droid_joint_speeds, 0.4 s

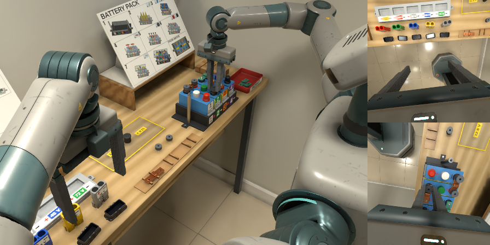R joints 112 64 -106 108 -80 91 135, 544 -407 133, -1 0 -100, 100 -3 -1, 22. L joints 124 56 -92 119 -60 103 -113, 451 287 292, 0 0 -100, 0 -100 0, 128. Torso joints 617. Base. Camera 81 565 803, 41 -67 -62, -85 -53 0

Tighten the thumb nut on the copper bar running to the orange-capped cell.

[0.04, 0.00, -0.06, 0.00, 0.01, -0.03, 0.82, 1.00, 0.00, 0.00, 0.00, 0.00, 0.00, 0.00, 0.00, 0.00, 0.002, 0.000, 0.000, 0.000]
